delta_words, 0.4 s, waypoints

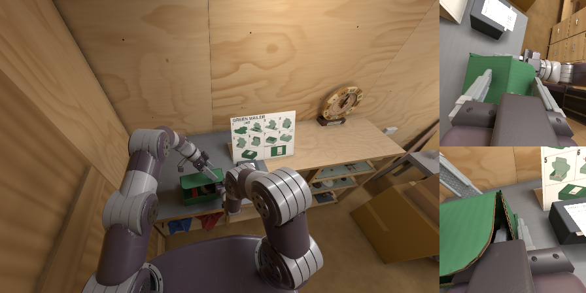R 6 785 485, -22 34 91, 97 2 23, 22. L -37 701 455, 60 78 -17, 23 -37 -90, 88. Base. Camera 1795, 0 75 67, 100 0 0

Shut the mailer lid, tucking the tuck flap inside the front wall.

R right 19 up 20 near 55 tipnear 1 ccw 3 tipright 1 close 3 L near 1 tipaway 0 close 1 B500500500
